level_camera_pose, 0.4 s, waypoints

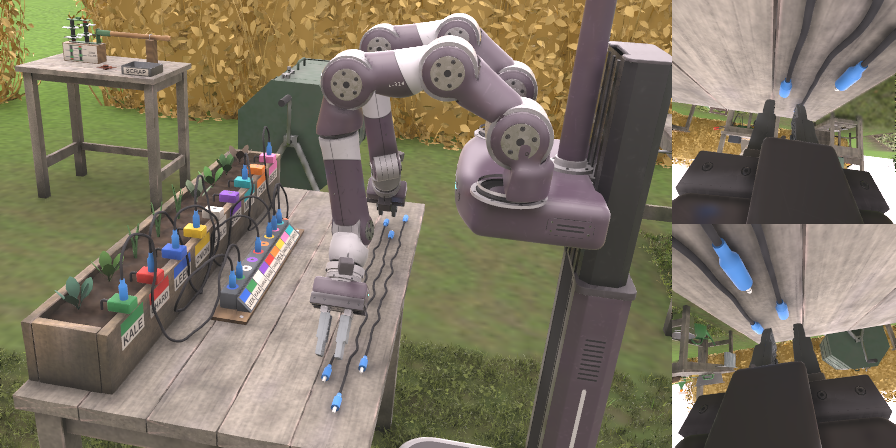R 170 667 1678, 13 75 65, -98 0 20, 23. L 24 668 1010, -15 75 -65, 97 -1 -23, 23. Base. Camera 716, 2 39 92, 100 -5 0
R543667670513575565402500520023 L506667503485575435597499477023 B500500500

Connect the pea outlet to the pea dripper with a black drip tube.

R542674670513575565402500521023 L505674502487575435598499478023
